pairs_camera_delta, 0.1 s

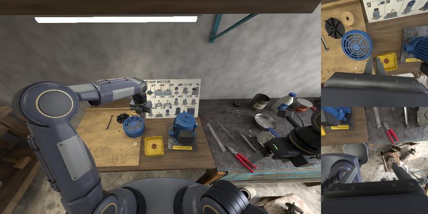R 373 181 384, 0 69 73, 100 -2 2, 104. L -106 59 675, -1 69 73, 98 16 -15, 10. Base. Camera 1575, 0 -69 -73

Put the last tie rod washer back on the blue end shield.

R: rotation rx=+0.0 ry=+0.0 rz=+0.0 | L: position x=+51 y=-5 z=-20 rotation rx=+0.0 ry=+2.7 rz=+2.2 grip=-5 | base forward=+0 left=+0 turn_left=+0.0
